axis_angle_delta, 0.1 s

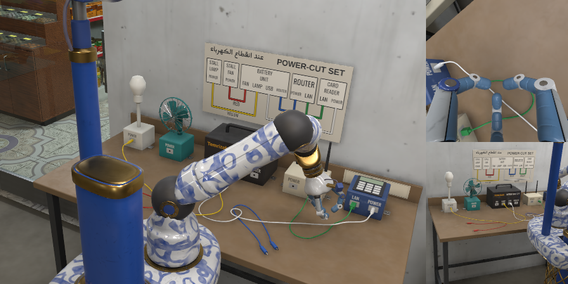R 503 -282 87, 11 -41 -91, -57 72 -40, 23, tips 0 -20 133, 17 10 133, -17 10 133. Base. Camera -720 -562 894, 78 46 -43, 52 -85 4

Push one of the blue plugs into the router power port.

position: -2.0 2.6 0.1; rotation: 0.03 -0.09 -1.00 16.1; gripper: 2.3; thumb: 0.0 -0.1 0.0; index: 0.0 0.0 0.0; middle: 0.0 0.0 0.0
base: 0.0 0.0 0.0
